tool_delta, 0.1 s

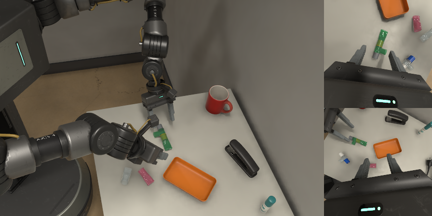R 56 870 493, 50 80 33, 76 -23 -60, 50. L 87 1003 698, 24 87 -44, -88 0 -47, 66. Camera 1077, 7 80 60, 100 -8 0

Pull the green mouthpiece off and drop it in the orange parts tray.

R499500500500500500500 L479508498493500512500
